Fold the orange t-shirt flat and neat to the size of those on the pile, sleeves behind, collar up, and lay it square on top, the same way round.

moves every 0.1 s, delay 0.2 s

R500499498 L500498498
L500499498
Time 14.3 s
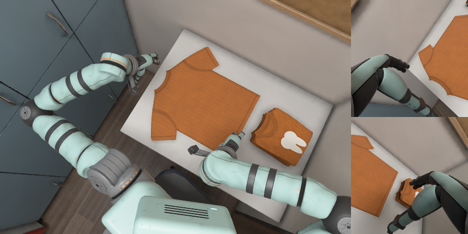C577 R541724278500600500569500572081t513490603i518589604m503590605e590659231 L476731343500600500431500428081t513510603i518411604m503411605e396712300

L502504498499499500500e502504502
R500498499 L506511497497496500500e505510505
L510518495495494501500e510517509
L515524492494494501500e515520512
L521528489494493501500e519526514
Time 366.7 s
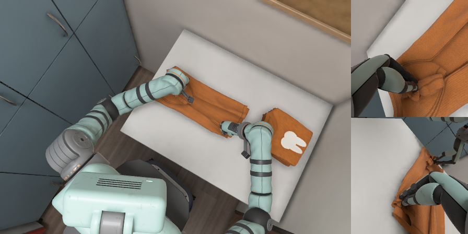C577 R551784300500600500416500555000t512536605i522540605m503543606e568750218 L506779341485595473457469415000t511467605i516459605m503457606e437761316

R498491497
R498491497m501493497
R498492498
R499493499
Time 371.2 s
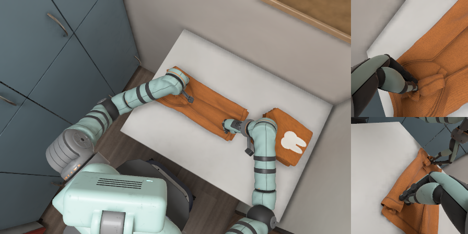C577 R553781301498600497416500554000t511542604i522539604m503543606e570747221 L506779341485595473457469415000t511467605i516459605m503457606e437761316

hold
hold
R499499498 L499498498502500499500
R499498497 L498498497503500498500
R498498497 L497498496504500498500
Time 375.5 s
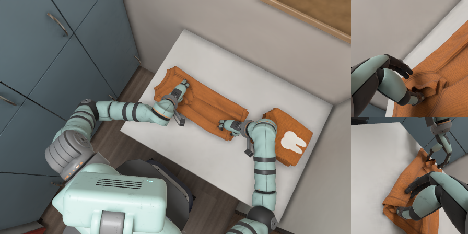C577 R552781301498600497416500555031t513518604i518561605m503560606e570747220 L509779341516595526457530415044t512489604i518432605m504432605e419761316

L503498505
L503498505
L502498504
L502498503
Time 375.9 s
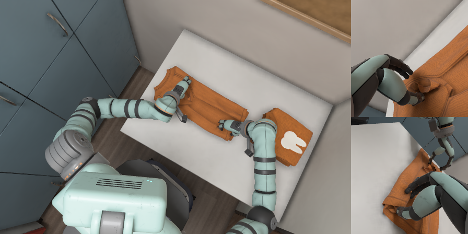C577 R552781300498600497416500555031t513518604i518561605m503560606e571747220 L511778344516595527457531415044t512489604i518432605m504432605e421760317

L501498502
hold
hold
hold
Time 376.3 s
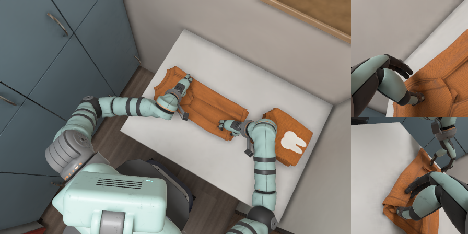C577 R552781300498600497416500555031t513518604i518561605m503560606e571747220 L512778346516595527457531415044t512489604i518432605m504432605e421760318

Rt500502501m501498500 L501497503499500500500t500497500i500502500m500503500
Rt500502500 L503496508498500501500t500494500i500505500m500505500
R500498499t501507499i499496500m500497499 L503495509498501501500m500505500
R500497498t500501500i500500501m500499500 L503494506498502501500t500495500i500505500m500505500
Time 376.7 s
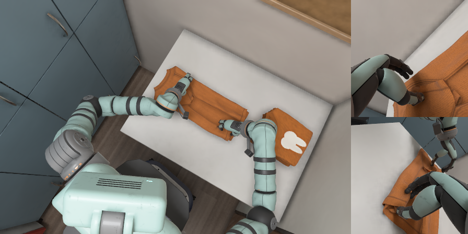C577 R552781300498600497416500555029t513519605i518561605m504559606e571747220 L512778347515595526457530415040t513487604i518434605m504435605e422759319

Rt500506499i500498500m500498499 L503492503499504502500t500496500i500505500m500505500
R499498498501500500500t500510498i500495499m500496499 L504490500500507503500e502489512
Rm500495499 L506488498499509503500t500497500
R500497499t500505499i500497499m500497500 L509486496499510503500t500499500
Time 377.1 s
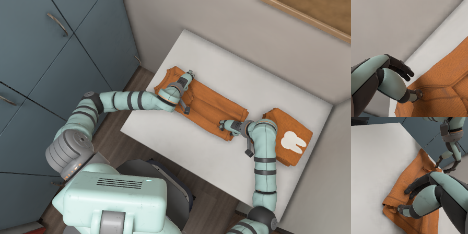C577 R552780300498600497416500555020t513525604i518558605m504557605e571747219 L514775349514596523450527418029t513482604i518440605m504441605e423756322

R500497499500501500500t500500501 L511485495499510504500t500497500i500502500m500501500
R500497498501501499500t500497501i500501500 L513486494499511504500t501491498i500506499m500503499
Rt500497501i500501501 L514489493499512504500t500499500i500501500m500499500
R500498498t500497501 L514493493499512503500t500502500i500499500m500499500
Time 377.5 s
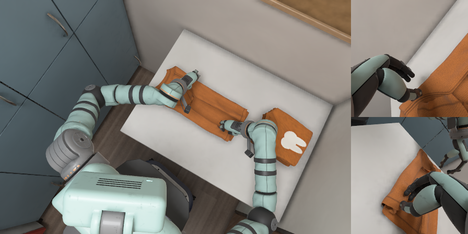C577 R552780300499600498417500555013t513529603i518555604m504554605e571747219 L519770347511597519436522426023t513478604i517443605m504442605e427751327

Ri500501501 L515496493499513503500
R499498498 L515496492499514503500
R499497498501501500500t500499500m500499500 L516496492499514503500
L518497491499515503500
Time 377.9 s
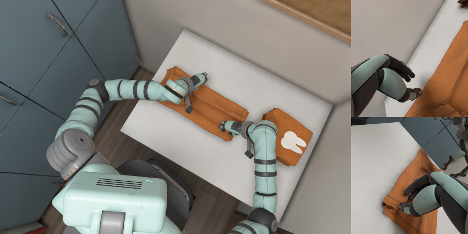C577 R553779300499600498417500555016t513526604i518556605m504554605e571747218 L526768344510598516422517440025t513480604i518442605m504442605e431747330

R500498498 L519497490499515503500
R500499497501500499500t500496500m500504500 L519497490499515503500
Rt500494500i500502500m500506500 L520498489499515503500
R499498498 L516498491499512502500
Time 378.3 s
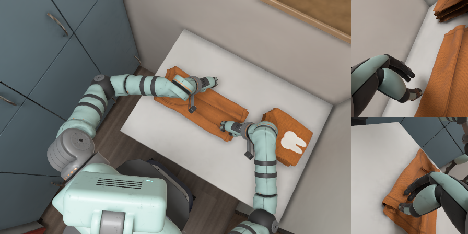C577 R553779299500600500417500556018t513525604i518557605m504553605e571748217 L534767340508599512409512460026t513480604i518442605m504442605e437743333

L507498496500506501500
hold
hold
L503498497500503500500
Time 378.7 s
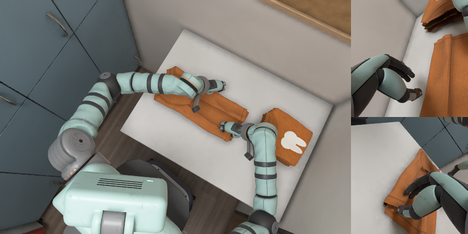C577 R553779299500600500417500556026t513520604i518559605m504559605e571748217 L539767338507599511405510470026t513480604i518442605m504442605e441741333

Rm500500501 L507499495500505501500
R500499498 L510499494500507501500
L512499493500509501500
R499498498 L513499492499510502500
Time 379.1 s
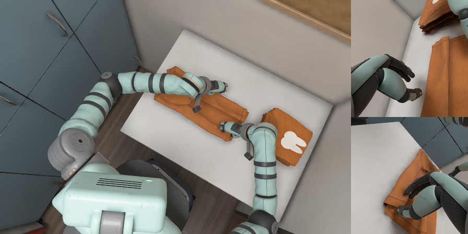C577 R553779299500600500417500556026t513520604i518559605m503559605e571748216 L542767336507599511403509477026t513480604i518442605m504442605e444740334

R499498497 L514500491499511502500
L516500490500512502500
R500499497500501500500 L518500489500513502500
L519501489499514502500
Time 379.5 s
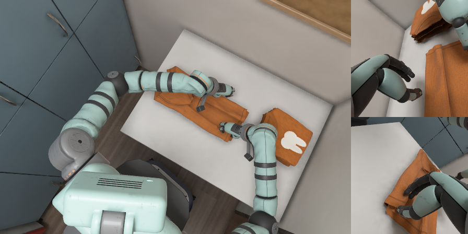C577 R553779298500600500417500556026t513520604i518559605m503559606e572748216 L548768332505599509400506494026t513480604i518442605m504442605e450737333

R499498497 L519501488499515501500
L519502488500514501500
R499499498 L519504488500514501500
R499499497 L519504488500514501500
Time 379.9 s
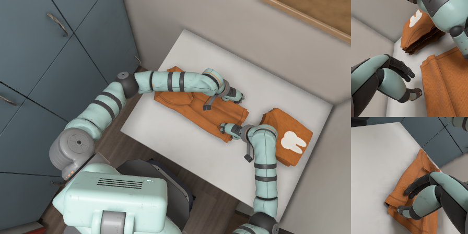C577 R553779297500600500418500557026t513520604i518559605m503559606e572748215 L557770327504600507401503516026t513480604i518442605m504442605e460735331

L517505489500513501500
R500498498 L514506491500512501500
R499498498 L512507492500511501500
R499498498500501500500 L509509493500509501500
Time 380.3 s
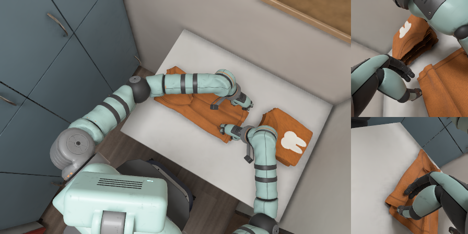C577 R553779296500600500418500557026t513520604i518559605m503559606e572749214 L565773323504600506407501536026t513480604i518442605m504442605e470732326

L507509495500506500500
R499498499 L505509497500504500500
L503508498500503501500
R499499499 L501504498500502500500
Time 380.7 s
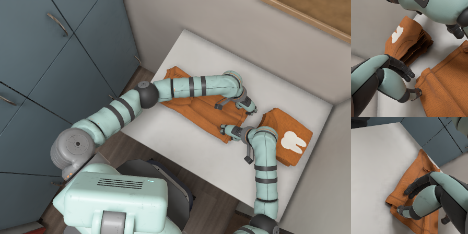C577 R553779296500600500418500558026t513520604i518559605m503559606e572749213 L569778321503600505411500545026t513480604i518442605m504442605e476732321

hold
hold
hold
hold
hold
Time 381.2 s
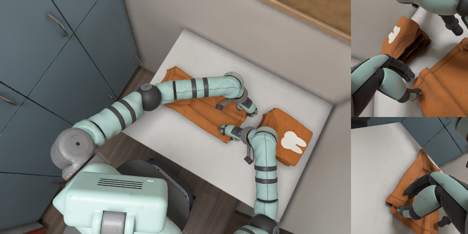C577 R553779296500600500418500558026t513520604i518559605m503559606e572749213 L570779320503600505412500547026t513480604i518442605m504442605e477732320

L498498500
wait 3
R498501499 L498501499499500501500
R498504499 L498504499
R498505499 L498505500499500500500
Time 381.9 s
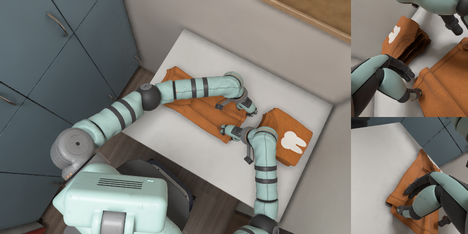C577 R553779296500600500418500558026t513520604i518559605m503559606e572749213 L569779320503600505412500547026t513480604i518442605m504442605e477732320

R498505499 L497506500499500500500
R498505499 L497506500498500501500
R498505500 L498505500
L498502499
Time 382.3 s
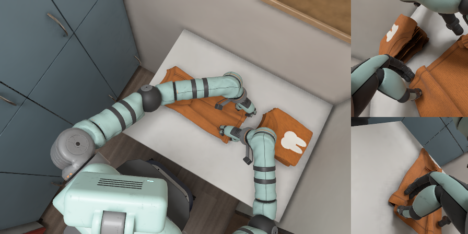C577 R552782295500600500418500558026t513520604i518559605m503559606e571750213 L569782320502600502412500547026t513480604i518442605m504442605e478733318

R499500499
hold
hold
hold
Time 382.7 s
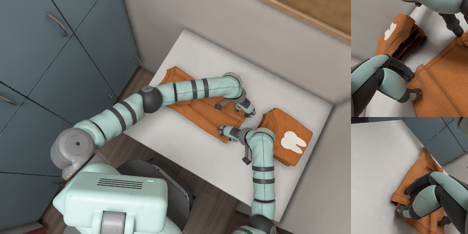C577 R552784295500600500418500558026t513520604i518558605m503559606e570751213 L569784320501600502412500547026t513480604i518442605m504442605e478733318

R499499500 L499500499
R499500500 L499501499
L498502500
R499500499 L498502500
L499502500
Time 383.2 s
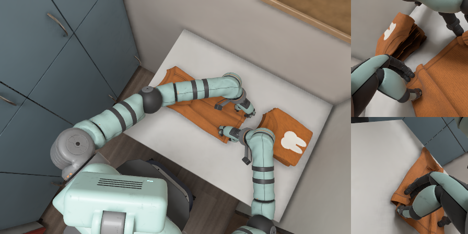C577 R552784295500600500418500558026t513520604i518558605m503559606e570751213 L569784320501600501412500547026t513480604i518442605m504442605e478733318

R500501500 L499503500t500500501
R500501500 L498502500
Li500499501
Rm500500499
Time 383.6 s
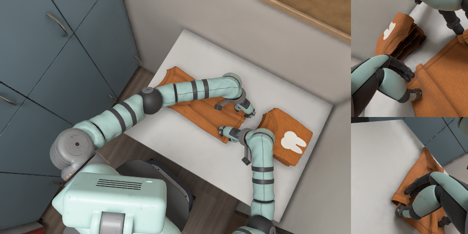C577 R552784295500600500418500558026t513520604i518558605m503559606e570751213 L569785320501600502412500547026t512480604i517442605m504442605e478733317

hold
Li501499500m499499500
hold
Ri500501501 Lt500496500i500503500m500503500
Rm500500501 Lt500494500i500505500m500505500
R499501500 L499502500
Lt500494500i500506500m500505500
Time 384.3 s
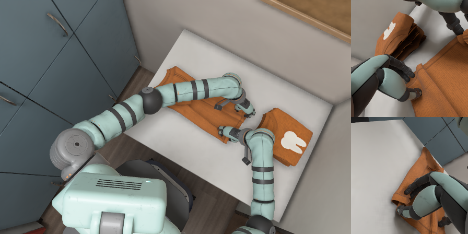C577 R552784295500600500418500558026t513520604i518558605m503559605e570751213 L569785320501600502412500547024t512479605i518443605m503442605e478733317

Lt501493500i500505500m500505500
Lt501493499i500506500m500505500
L498502500t501498499i500506500m500505500
Li500507500m500505500
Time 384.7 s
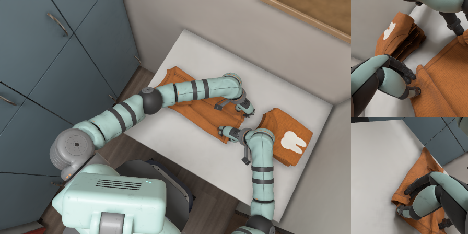C577 R552784295500600500418500558026t513520604i518558606m503559605e570751213 L569784320501600502412500547014t512475605i518449606m503448605e479733317

Ri500502500 L499501500i500507500m500506500
Li500508499m500506500
L498502500i500508498m500506500
Ri500502500m500500499 Lm500506500
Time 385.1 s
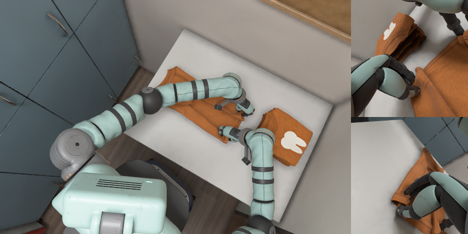C577 R552784295500600500418499558026t513520604i518558605m503559606e570751213 L569784320501600502412500547008t512475605i518455606m503454606e479733317

Lt501497500i499503499m500501499
Lt501490498i499506498m501503498
Lt502484496i498509496m501505497
L498502500t502481494i498512495m501506497
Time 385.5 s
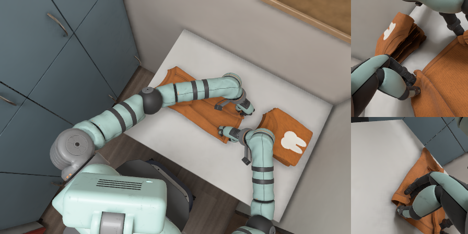C577 R552784295500600500418500558026t513520604i518558605m503559605e570751213 L569785320501600502412500547003t512475605i518460605m503458606e478733317

R500501500i501503501
Rm500500501 L499502500
hold
Lt502482494m500505498
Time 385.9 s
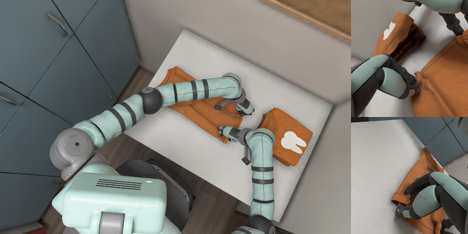C577 R552784295500600500418500558026t513520604i518558605m503559605e570751213 L569785320501600502412500547000t512473605i518462604m504460605e478733317

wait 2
Ri500503501 Lt502481494m500505497
hold
L499501500
hold
Ri499503501 L499502500
Lm500506497
hold
Ri500503500
hold
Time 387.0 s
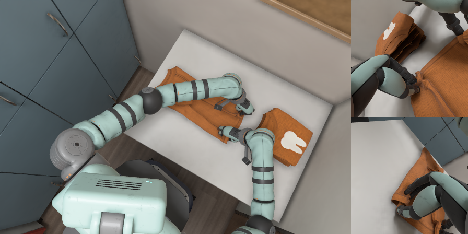C577 R552784295500600500418499558026t513520604i517558606m503559606e570751213 L569785320501600502412500547000t512473605i518462604m503461605e479733317

hold
Rm500500499
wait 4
L499501500
hold
Rm500500501 L499502500
hold
hold
Rm500499500
Ri501503501
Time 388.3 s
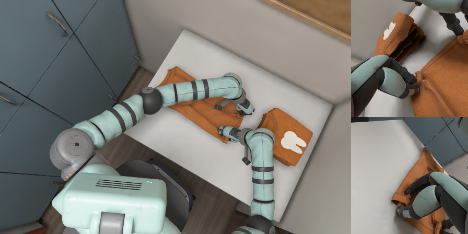C577 R552784295500600500418500558026t513520604i518559605m503558605e570751213 L569785320501600502412500547000t512473605i518462604m503461605e479733317

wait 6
L498501500
hold
R499501499 L499502500
Ri499503501
hold
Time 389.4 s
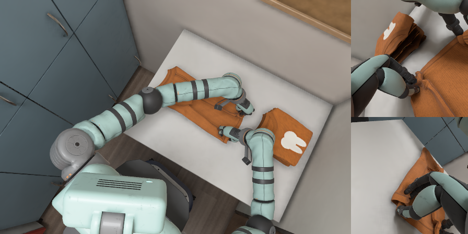C577 R552784295500600500418499558026t513520604i518559605m503558605e570751213 L569785320501600502412500547000t512472605i518462604m503461605e478733317

Ri500503500
L499501500
Rm500501500
Ri500502500
hold
L498502500
Ri500502501
R499502500
L499501500
hold
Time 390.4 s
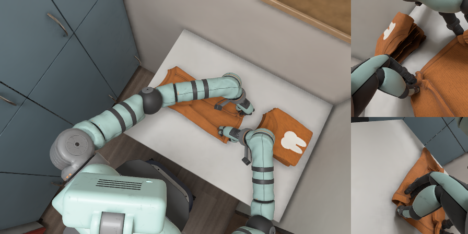C577 R552784295500600500418499558026t513520604i518559605m503559605e570751213 L569785320501600502412500547000t512472605i518462604m503461605e478733317

R500501500
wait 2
R499499500 L498498500
R498495500 L497495500500500499500
R497491501 L497491501500500498500
R497488501500501500500 L496488501500500498500
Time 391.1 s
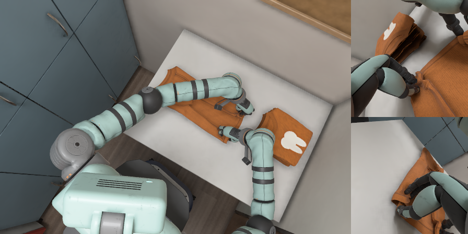C577 R552784295500600500418500558027t513520604i518560606m503559605e570751213 L569784320501600502412500547000t512472605i518461604m503461605e477734318

R497487500i500499500 L496486501501500498500
R496487500 L496486500501500498500
R497489500 L497488500500500498500
R498492501500501500500 L498491501
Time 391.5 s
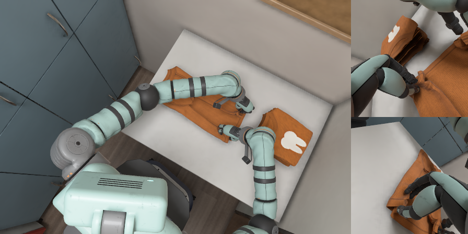C577 R551779296500600500419500558027t513520604i518560606m503559605e572749214 L568779321504600503412503547000t512472605i518461604m503462604e474734321

R498495501i500499500 L498495500500500499500
hold
hold
L499498499
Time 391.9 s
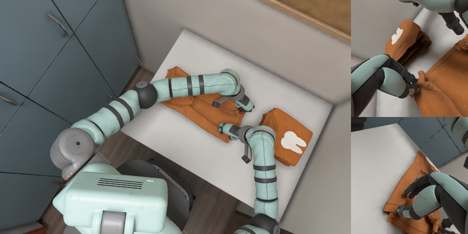C577 R550777296500600500419500559027t513520604i518559606m503559605e573748214 L567777321506600503412504547000t512472605i518461604m503462604e473734322

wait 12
R501501498
R502504498500499500500
R502507498
R502509498500499499500
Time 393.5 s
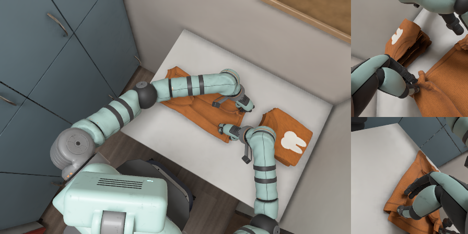C577 R551778296499600500419500559027t513520604i518559606m503559605e572748213 L568777321506600503412504547000t512472605i518461604m503462604e473733322

R502510498
R500509498
R499508499
R500506499
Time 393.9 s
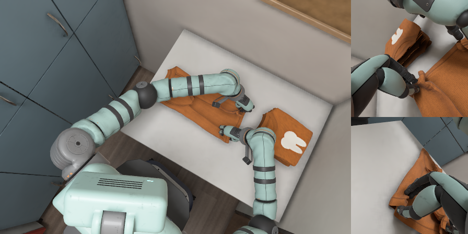C577 R552783295500600500418500558027t513520604i518559606m503559605e571750213 L568777321506600503412504547000t512472605i518461604m503462604e473733322

R500503499
hold
Ri500500499
hold
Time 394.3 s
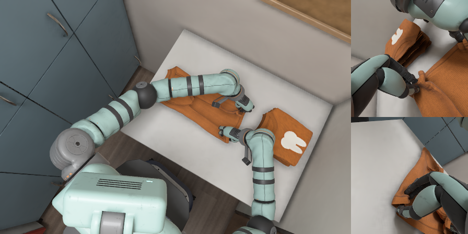C577 R552784295500600501418500558026t513520604i518559605m503559605e571751212 L567777321506600503412504547000t512472605i518461604m503462604e474733322

hold
hold
hold
R500500499i500500501
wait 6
Rm501500501
Ri501499500
hold
hold
R499500499
hold
Ri499500500m499501500
hold
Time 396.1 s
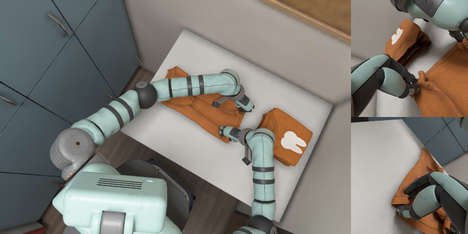C577 R552784295500600500418500558026t513520604i518558605m503558605e571751212 L567777321506600503412504547000t512472605i518461604m503462604e474733322

hold
R500501499
Rm500501500
hold
hold
hold
Rm500501501
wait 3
R499498500t500497501i500503500m500505501
Ri500504499m500505500
Rt500498500i500504500m500505500
hold
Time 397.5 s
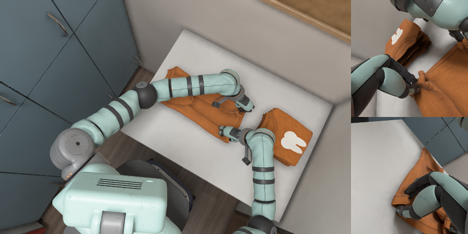C577 R552784295500600500418500558031t513518605i518560605m503561606e571750212 L568777321506600503412504547000t512472605i518461604m503462604e474733322

R499498499
Rm501501500
hold
hold
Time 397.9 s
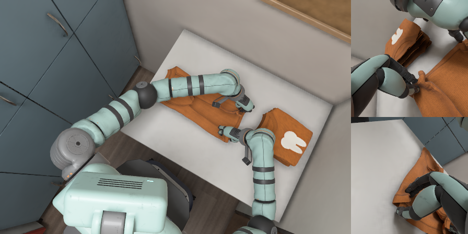C577 R552784295500600500418500558033t513517604i518562605m504563605e571750212 L568777321506600503412504547000t512472605i518461604m503462604e473733322

Ri501500500m500499500
hold
R499499500
Rm500499500
hold
Rm499499500
Ri499500500
hold
Ri499499500m500499500
hold
R499501500
R499503500
hold
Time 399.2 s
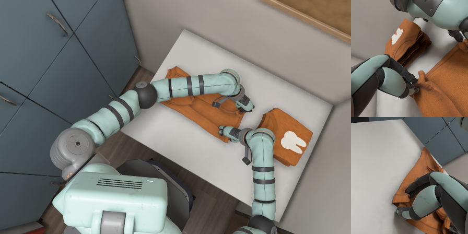C577 R552784295500600500418500558032t513517604i517561605m503561605e571750213 L567777321506600503412504547000t512472605i518461604m503462604e473733322

R499500499
hold
R500501499i501501501
hold
Rm501501500
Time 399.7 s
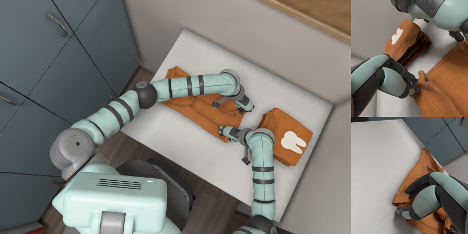C577 R552784295500600500418500558031t513517604i517561605m503561605e571751212 L568777321506600503412504547000t512472605i518461604m503462604e474733322

Ri500501500
Ri500502500
Rt500501500i500498500m500499500
Rt500504500i500495500m500496500
hold
Ri500494500m500496501
Rt500504501i500494500m500496501
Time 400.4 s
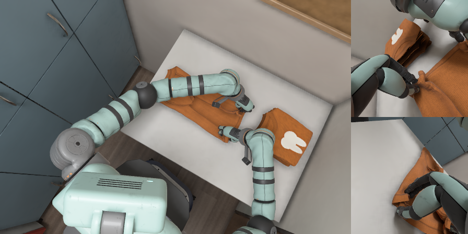C577 R552784295500600500418500558026t513520604i518558606m504559605e571751212 L567777321506600503412504547000t512472605i518461604m503462604e474733322

Rt500503500i500494500m500496500
R500501499t500504500i500494500m500495500
Rt500505500i500493500m500495500
Ri500493499m500495500
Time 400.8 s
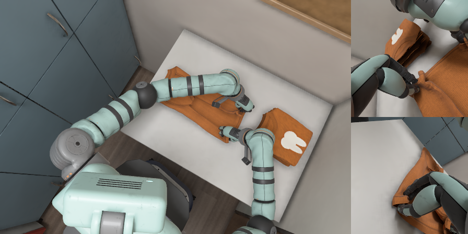C577 R552784296500600500418500558018t513523605i518553606m504554605e571751212 L567777321506600503412504547000t512472605i518461604m503462604e474733322

Rt500505500i500493499m500495500
Rt500506500i500493500m500495500
Rt500506500m500495500
Rt500507500i500493499m500495500
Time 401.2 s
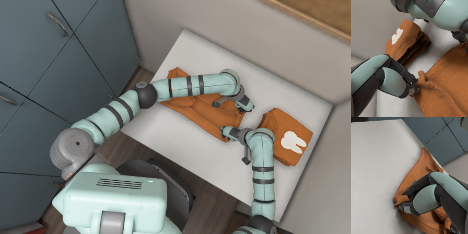C577 R552784296500600500418500558007t513528605i518546606m504548605e571751213 L567777321506600503412504547000t512472605i518461604m503462604e474733322

R500501499t500508499i500493498m500495500
Rt500505499i500497499m500494500
Rm500494499
Rt500510497i499495498m500497498
